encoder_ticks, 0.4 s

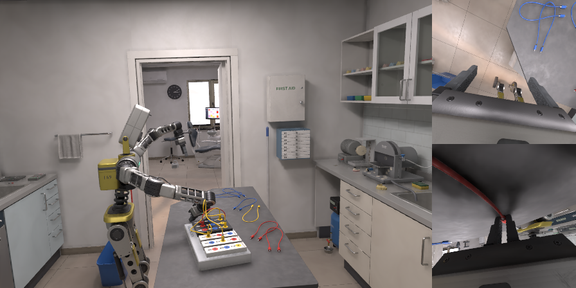R joints 81 60 -101 70 -48 93 -121, 401 -321 16, -40 58 -71, -82 -57 0, 11. L joints 132 55 -102 108 109 -96 57, 418 240 287, 24 0 -97, 8 -100 2, 110. Torso joints 473. Base. Camera 270 -1954 679, 17 97 -15, 98 -17 -4
2966,2730,904,2843,1502,3105,674,11,3548,2672,890,3274,3283,957,2697,110,473,0,0,2048

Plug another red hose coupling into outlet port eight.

3076,2770,897,2880,1498,3175,729,0,3548,2673,890,3275,3282,958,2698,110,474,0,0,2048
